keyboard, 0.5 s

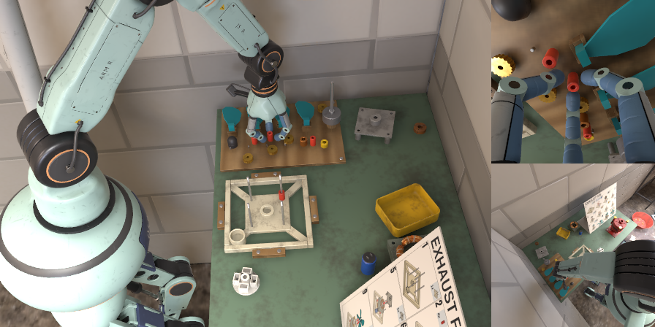R -45 1011 934, 1 100 1, 84 -1 55, 23, tips 0 -20 146, 17 10 147, -17 10 146. Base. Camera 1035, -8 77 64, 99 10 0

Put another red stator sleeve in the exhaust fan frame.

> x12 thumb 0 6 0 index -6 -5 0 middle 6 -4 0
